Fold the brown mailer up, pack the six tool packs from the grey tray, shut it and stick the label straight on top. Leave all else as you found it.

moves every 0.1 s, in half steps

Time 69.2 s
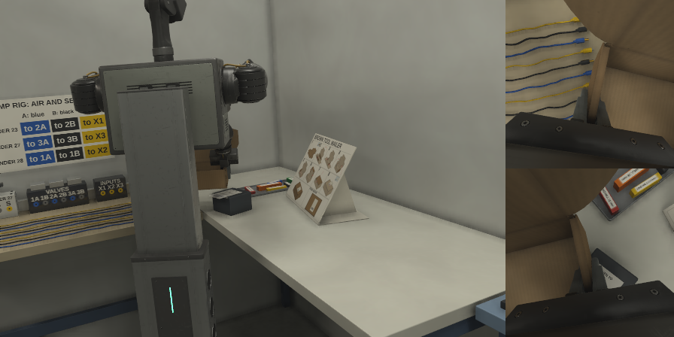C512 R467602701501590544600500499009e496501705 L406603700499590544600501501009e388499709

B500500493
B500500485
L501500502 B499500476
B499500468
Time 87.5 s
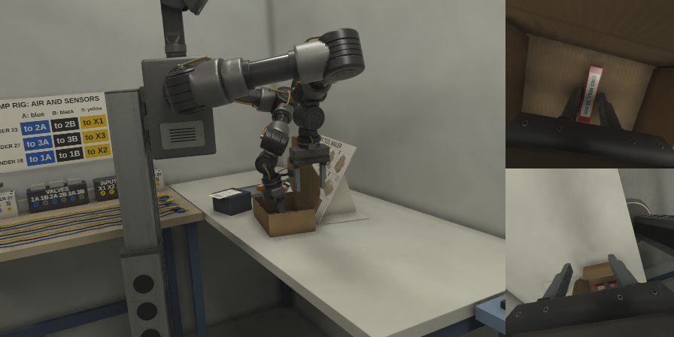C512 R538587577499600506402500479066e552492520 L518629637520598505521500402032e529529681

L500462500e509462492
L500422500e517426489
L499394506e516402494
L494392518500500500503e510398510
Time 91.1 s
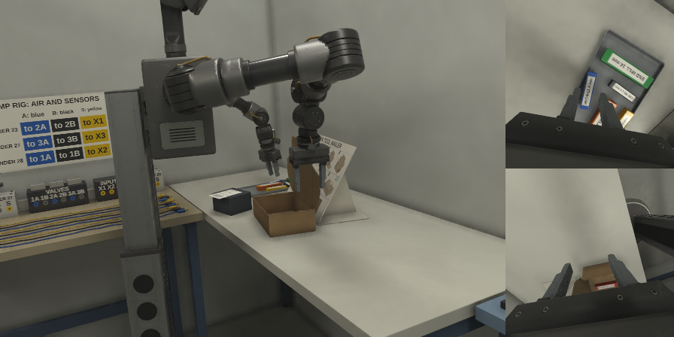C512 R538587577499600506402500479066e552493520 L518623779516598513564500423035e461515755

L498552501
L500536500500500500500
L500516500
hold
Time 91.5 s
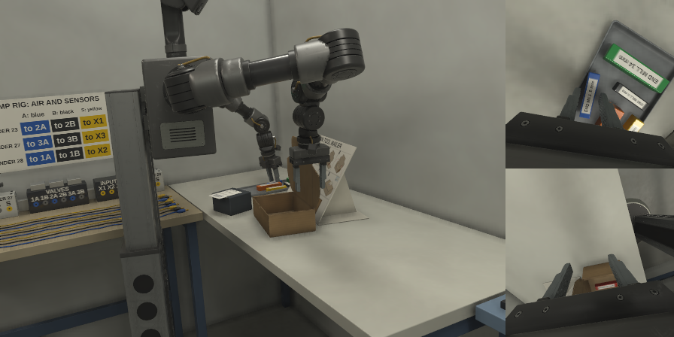C512 R538587578499600506402500479066e552493520 L518630779516598513564500423035e464519754

hold
L499498498500500500466
hold
L500500500
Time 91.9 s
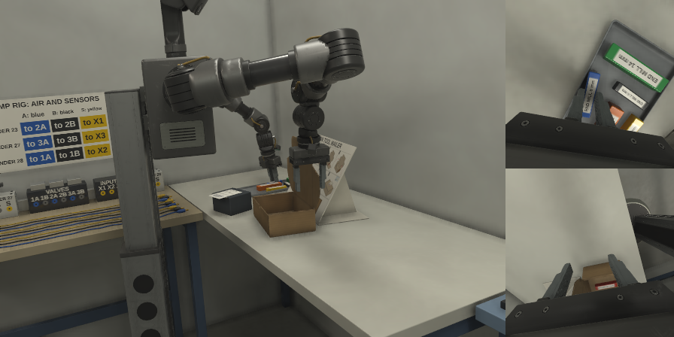C512 R538587578499600506402500479066e552493520 L518629778516598513564500423020e464519754

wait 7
L502500499
hold
hold
hold
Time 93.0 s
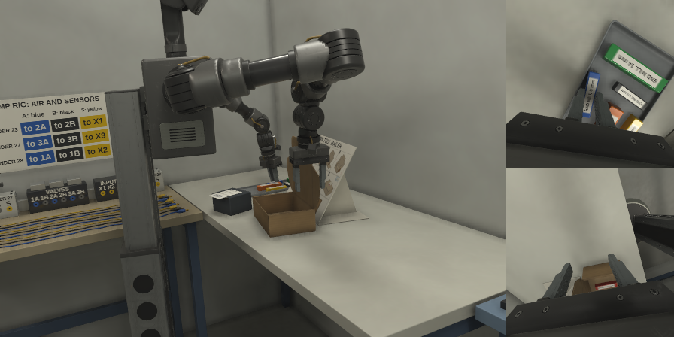C512 R538587577499600506402500479066e552493520 L519629778516598513564500423019e464519753

L500464500
L498430494500502500500
L481422464500516500500
L460436426500530500500
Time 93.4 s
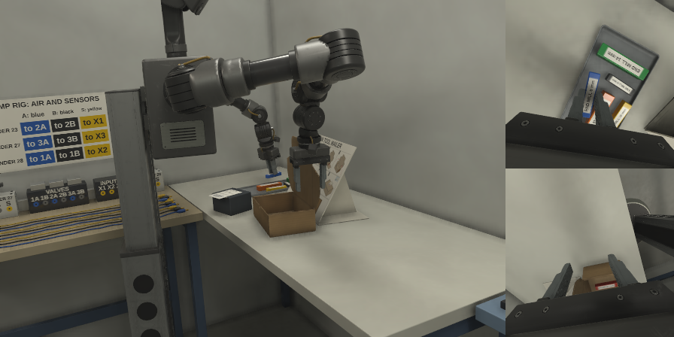C512 R538587578499600506402500479066e552493520 L516617774517598512558500418019e457513756

L449462400500540500500
L447484385498542501500
L458494377498534501500
L474494371498520501500e497492503
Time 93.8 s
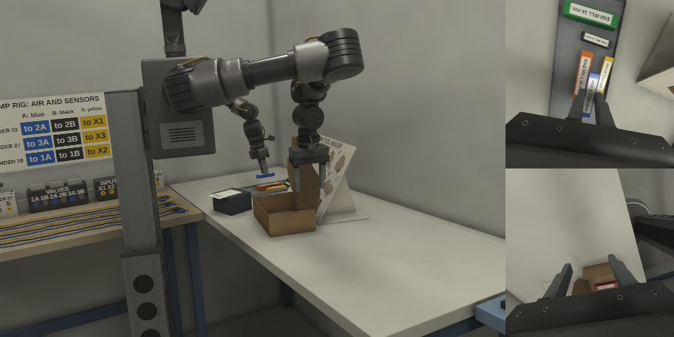C512 R538587578499600506402500479066e552493520 L507613750519598508536500407019e444511758

L493492369498506501500e534494498
L506490368498496501500
L510490367500492500500
L511488369500490500500
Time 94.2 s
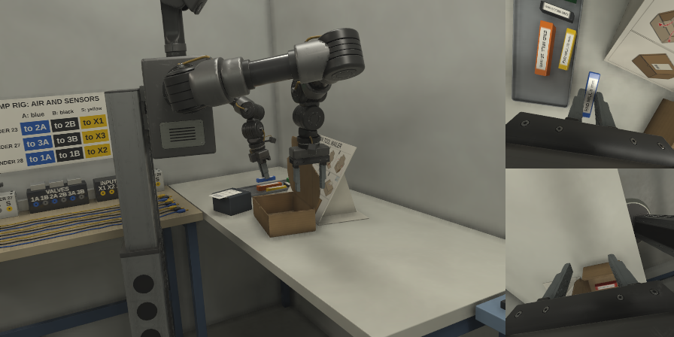C512 R538587577499600506402500479066e552492520 L507611726519598508537500407019e455511756

L513488371498490501500e631500465
L513490371498490501500e652498443
L514490372500490500500e662500424
L513488371500490500500e668498396
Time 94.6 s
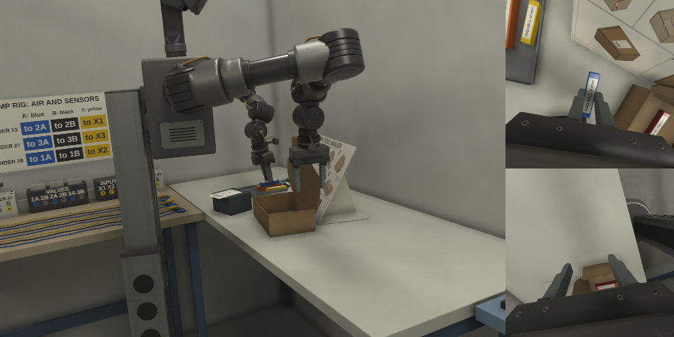C512 R538587578499600506402500479066e552493520 L510609696519598509545500410019e485511745

L511488369500490500500
L511488372500488500500
L511488369498488501500e641478325
L511488369500490500500e618466313
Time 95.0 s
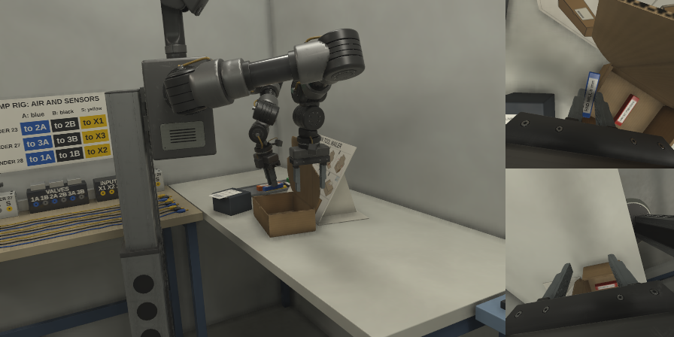C512 R538588578499600506402500479066e552493520 L513607669518598510551499414019e518509715

L510488370501490502500e589474318
Re501498502 L511486369500490500500e558476334
L510490370498490501500e539466333
L512488373498490501500e521464346
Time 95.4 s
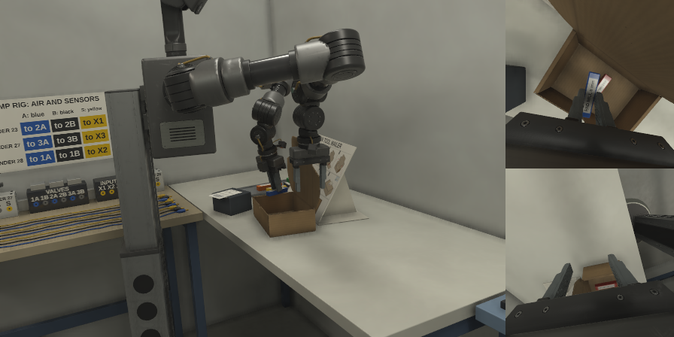C512 R538587577499600506402500479066e552493520 L516604642517598512557500418019e532503678

L514492375500490500500e509484369
L516496384e501498393
L518506415498518501500e498506437
L519514448497544500500e498510473
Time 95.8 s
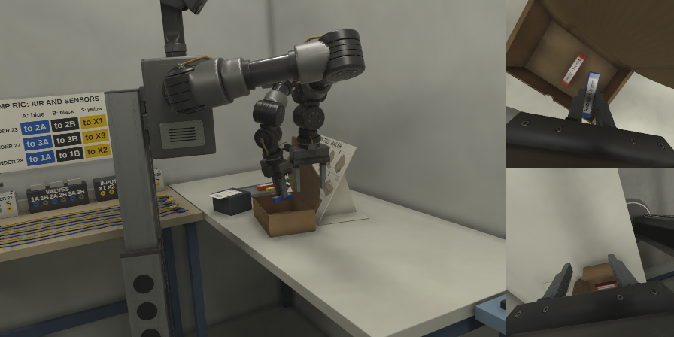C512 R538587577499600507402500479066e552493520 L519604622517598512556501417019e533501655

L521520475497558500500e503528510
L521520485499560498500
L515514493499540498500
hold
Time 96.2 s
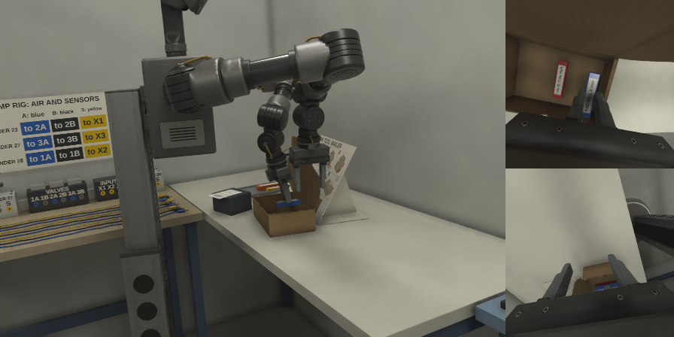C512 R538587578499600506402500479066e552493520 L523608618520598504521500402019e533505658

hold
L499500498
hold
L500518503
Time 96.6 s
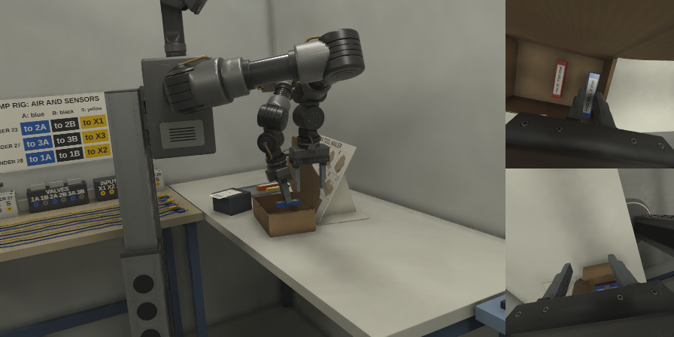C512 R538587577499600506402500479066e552493520 L523608617521598504521500402019e533505658

L500550503
L500576500
L500586500
L500574500500500500500e489582512
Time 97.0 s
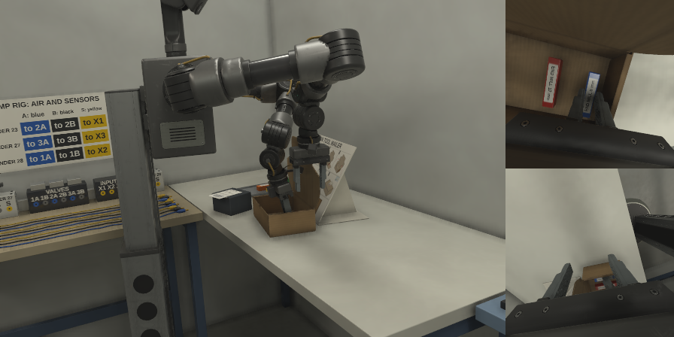C512 R538587577499600506402500479066e552493520 L523624618520598504521500402019e533518658

L498554501e488570517
L498534501500500500510
L497514500500500500508
hold
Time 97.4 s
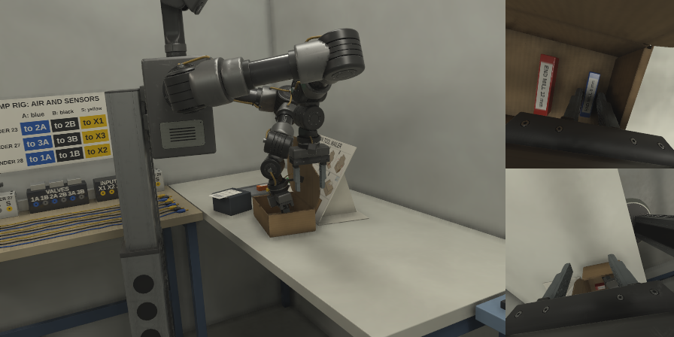C512 R538587578499600506402500479066e552493520 L523630618520598505521500402029e531528660

hold
hold
hold
hold
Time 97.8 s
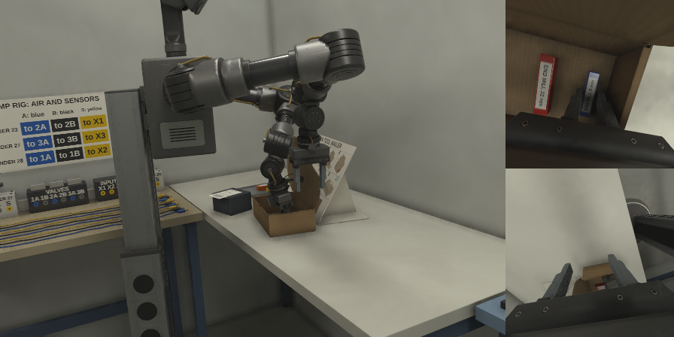C512 R538587577499600506402500479066e552493520 L523629618520598505521500402027e531528660

hold
L500500500
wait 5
L498500501
hold
hold
hold
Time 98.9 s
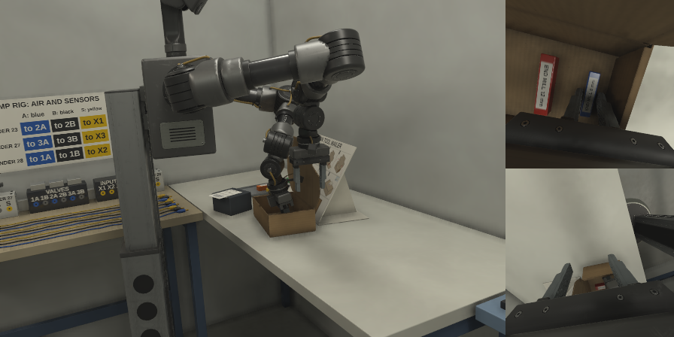C512 R538587577499600506402500479066e552493520 L523630618520598505521500402027e531528660

L500460500
L498418501500500500509
L498390507
L495390522e512386508
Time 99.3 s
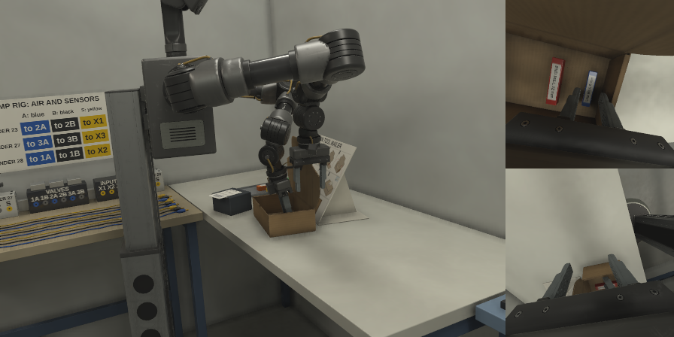C512 R538587577499600506402500479066e552493520 L522616618520598504521500402036e533517661

L488424564e505402537
L480466605e498446579
L473494625
L473500631e481512635
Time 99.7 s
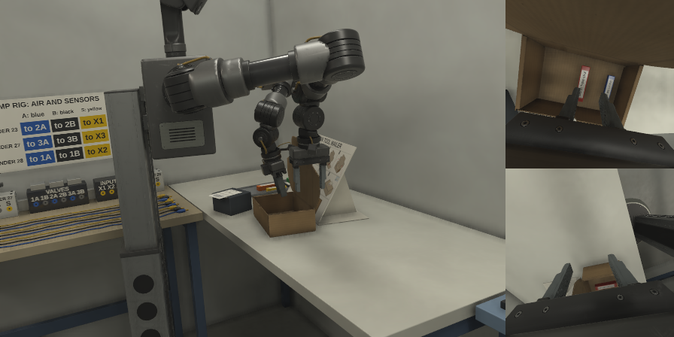C512 R538587577499600507402500479066e552493519 L519606636520598505521500402036e533504675

L473504631e468518648
L472504629e449514653
L472504627e433510658
L472504627e408510666
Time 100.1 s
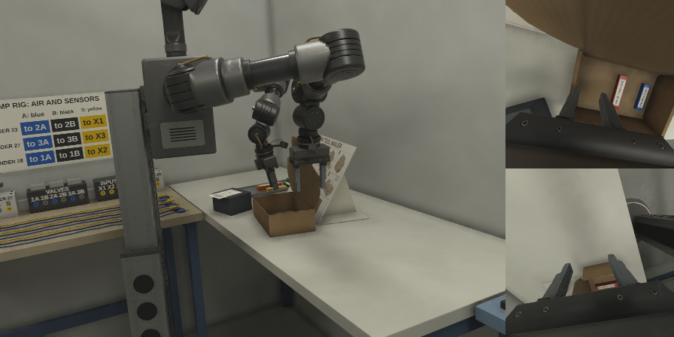C512 R538587577499600506402500479066e552493520 L513606663520598504521500402036e523507707

L473504628500502500500e380504669
L473504628e349510663
L473504628e319526654
L472504627e306526626
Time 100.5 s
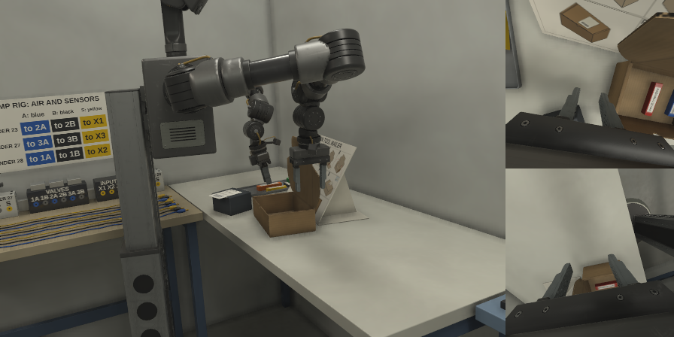C512 R538587578499600506402500479066e552493519 L508607689520598504520500402036e492510741

L472502629
L479502629
L495506626502498499500
L515508625502496499500
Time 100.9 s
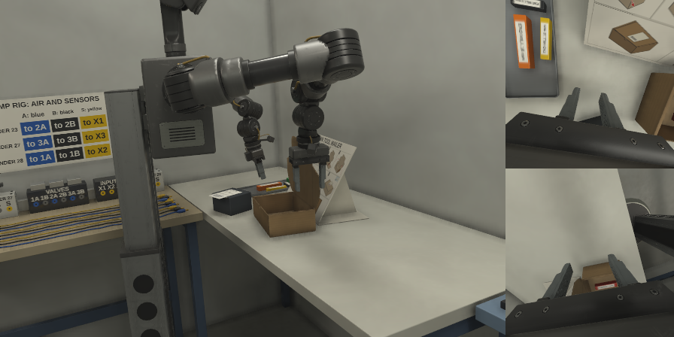C512 R537587578499600506402500479066e552493519 L503608717520598504521500402036e456511756

L536510620500494500500
L554512616500490500500
L562512610502488499500
L557514598502488499500e530498496
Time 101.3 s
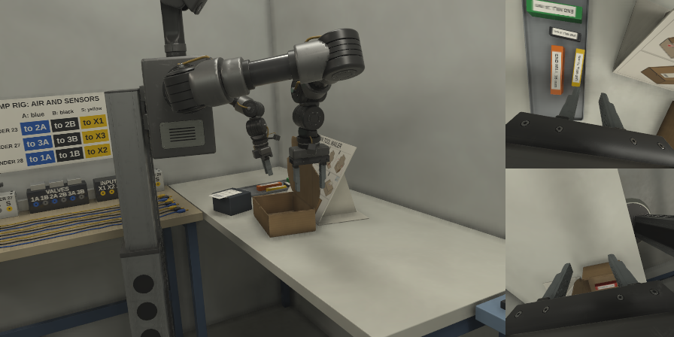C512 R538587578499600506402500479066e552493520 L513611741520598505527500404036e450511757

L542528564502490499500e535502495
L524540529502492499500e532508495
L508532506
hold
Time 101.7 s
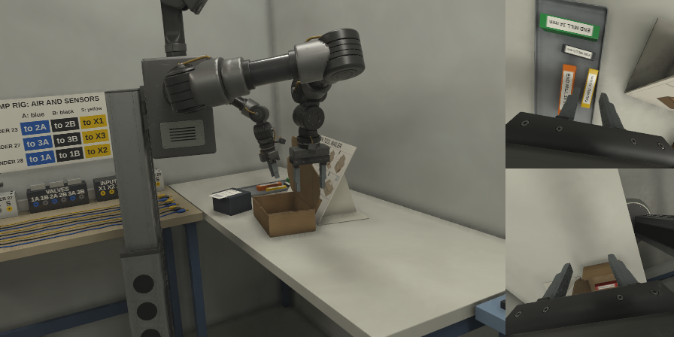C512 R538587578499600506402500479066e552493520 L519617750519598507533500405036e457512756

L500500497
hold
hold
hold
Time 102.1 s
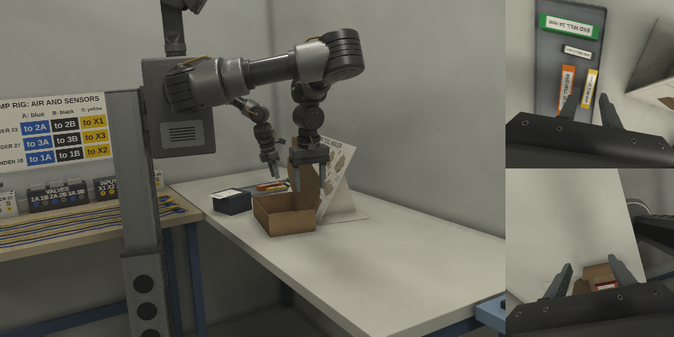C512 R538587577499600506402500479066e552493520 L519617750520598507533500405036e457512756

L502528499
L502556499
L499562498
L498546501
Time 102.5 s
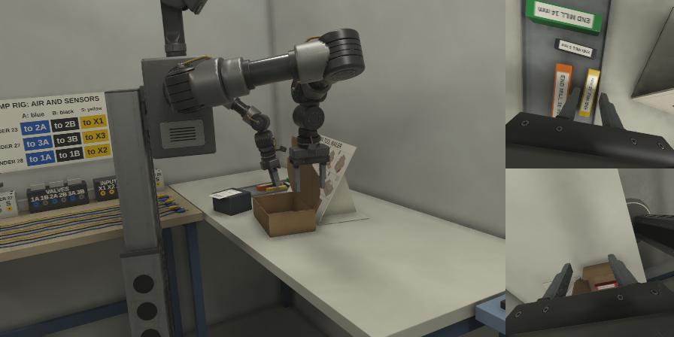C512 R538587578499600506402500479066e552493520 L519627750519598507533500405036e461516755

L498526501
hold
hold
L500498500500500500464
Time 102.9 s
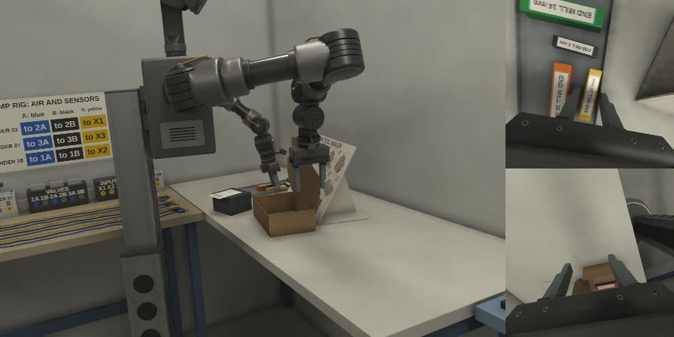C512 R538587577499600506402500479066e552493520 L519629750520598507533500405036e462518754

hold
hold
hold
hold
hold
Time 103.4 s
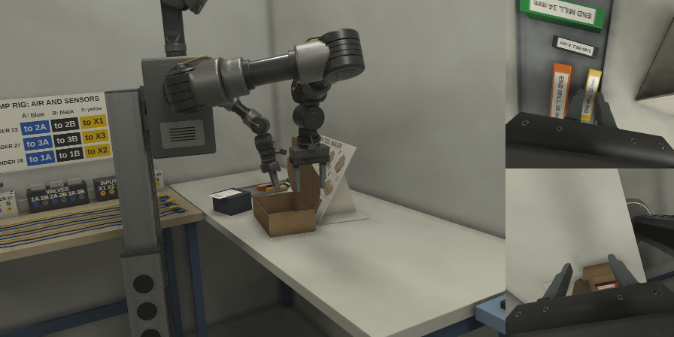C512 R538587578499600506402500479066e552493520 L519629750520598507533500405021e462518754

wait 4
L502498499
hold
hold
hold
L499464498
L493428495
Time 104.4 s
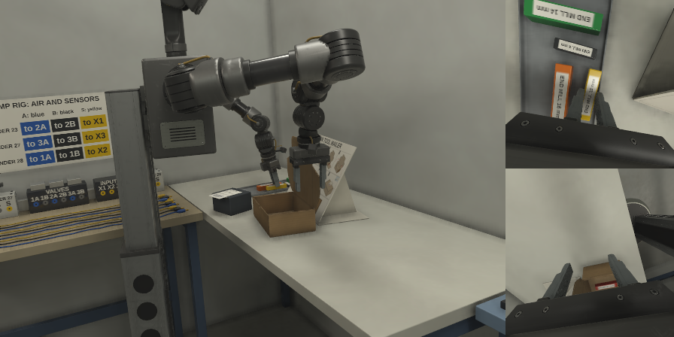C512 R538587578499600506402500479066e552493520 L519625750520598507533500405021e461516755

L472410479500498500500
L446416459498496501500
L422434440500500500500
L413456426500508500500
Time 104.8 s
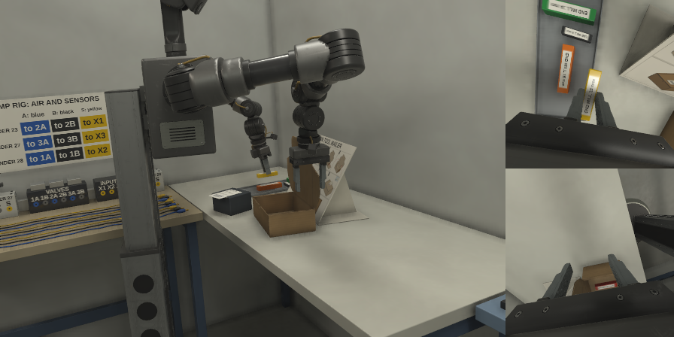C512 R538587577499600506402500479066e552493520 L507609740520598507533500406021e447510757

L434476407498514501500
L464486390498516501500
L498494378500512503500e587500493
L520500373e635500482
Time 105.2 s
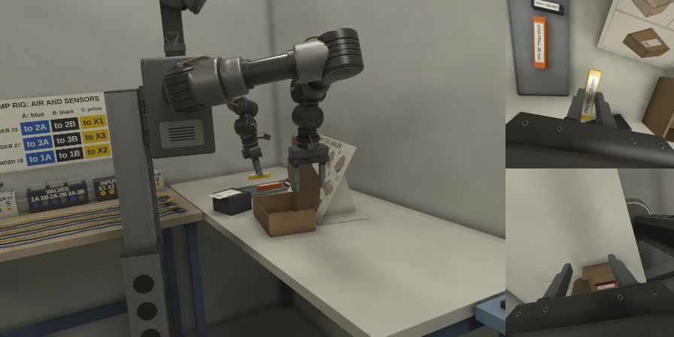C512 R537587578499600506402500479066e552493520 L501606718520598505524500403021e449510757

L528502373e661504463
L527502372500502500500e674508440
L524500372e680508420
L524500374e678506393
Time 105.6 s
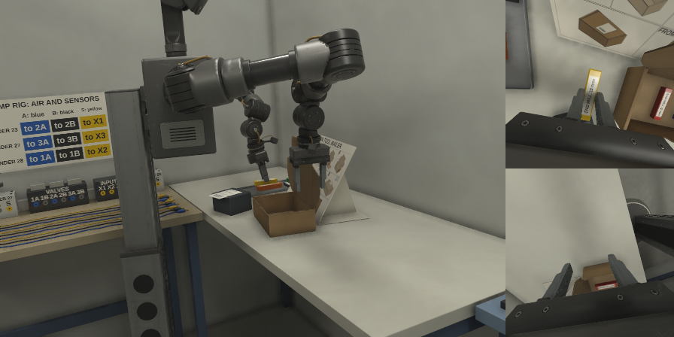C512 R538587578499600506402500479066e552493520 L507607691520598505523500403021e485512746

L525500373498502501500e667502373
L527500372
L525500373
L525500373e610484332
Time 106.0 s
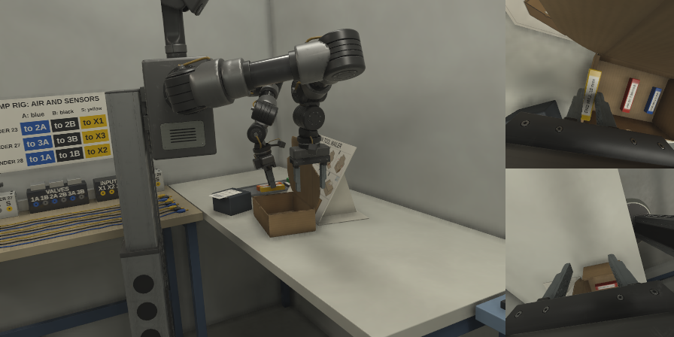C512 R538587577499600506402500479066e552493520 L513607665520598504523500403021e516512717

L525502373e587476328
L527500375500502500500e562480343
L523500377
L523498386
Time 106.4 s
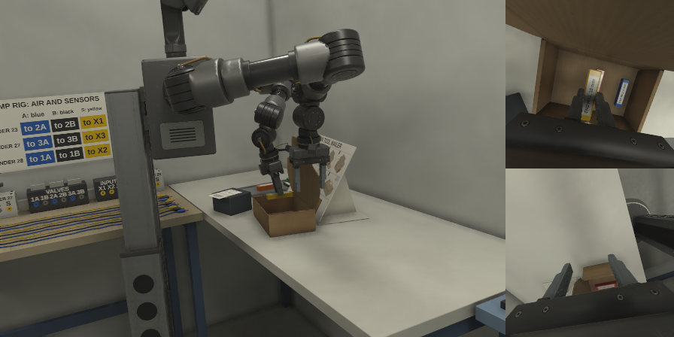C512 R538587577499600506402500479066e552493520 L518607640520598505522500402021e531509684

L521500405
L514500429
L507500461
hold
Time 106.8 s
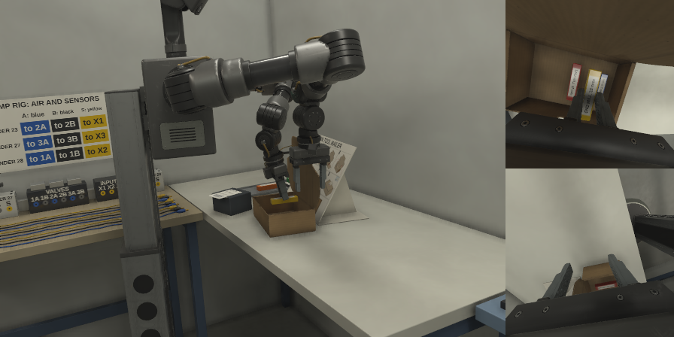C512 R538587577499600506402500479066e552493520 L521608627520598505522500402021e533509669

L500500500499502498500
hold
hold
L498532501
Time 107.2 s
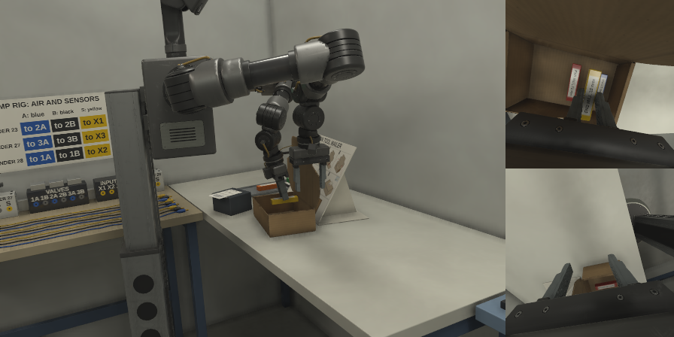C512 R538587577499600506402500479066e552493520 L521608627520598504521500402021e533510669

L498568501
L501584502e491572502
L501580502e490564500
L498564501
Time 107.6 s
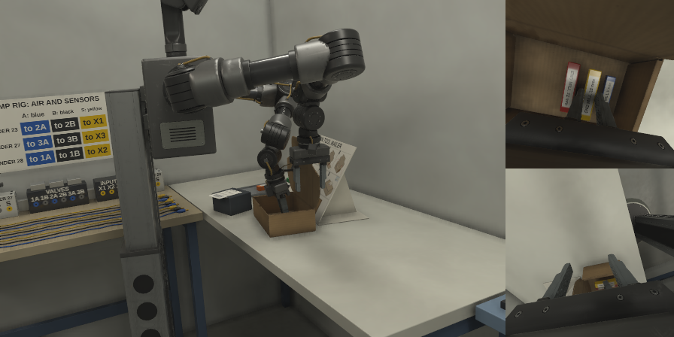C512 R538587578499600506402500479066e552493520 L521625627520598504521500402021e532523670

L498546501500500500510
L500522500500500500508
hold
hold
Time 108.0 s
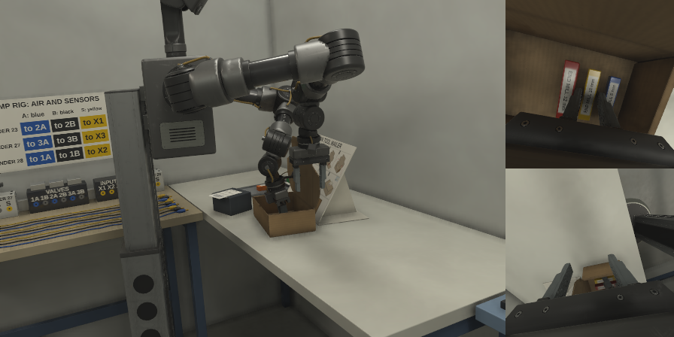C512 R538587577499600506402500479066e552493520 L521629627520598504521500402029e531528670

hold
hold
L500460500
L498418501500498500513
L498390507
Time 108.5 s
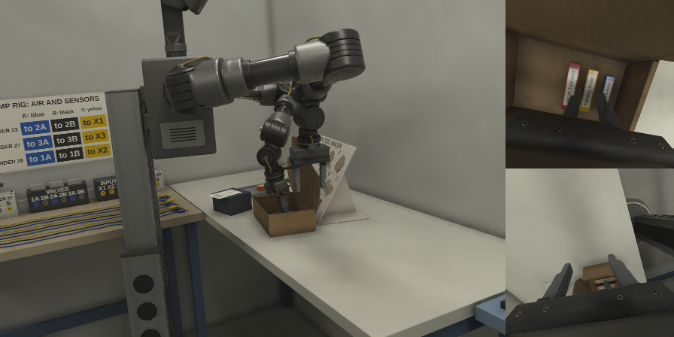C512 R538587577499600506402500479066e552493520 L521618628520598504522500402029e532522670

L495390522e508388506
Re500496500 L488424564e500412544
L480468605e488456593
L473496625e478496627
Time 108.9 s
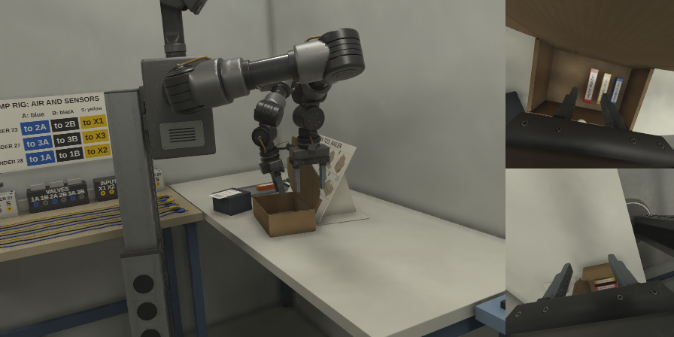C512 R538587577499600507402500479066e552492520 L518605642520598504522500402042e532505680

L474502630e462504640
L474506630
L473504625
L472504624
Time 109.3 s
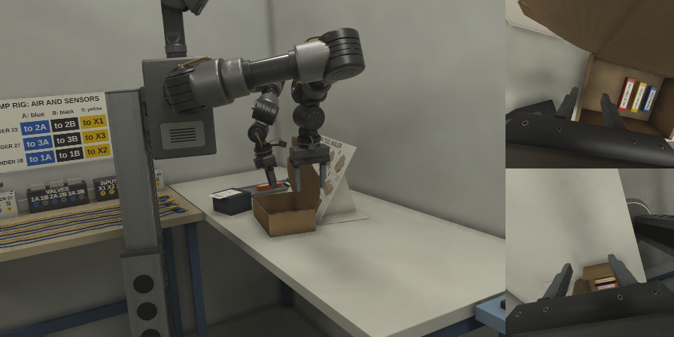C512 R538587577499600506402500479066e552492520 L512606669520598504522500402042e520507711

L473504625
L473506625
L473506628500498500500e322518636
L473504628e308520613
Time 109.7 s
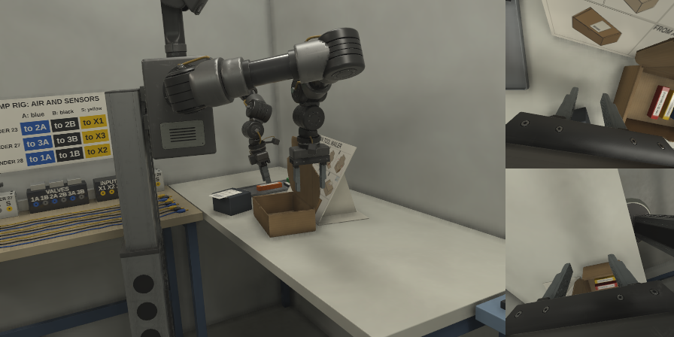C512 R538587578499600506402500479066e552492520 L507608696520598504523500403042e489510743

L473504628e312508587
L473504625502500499500
L475502624
L475504627
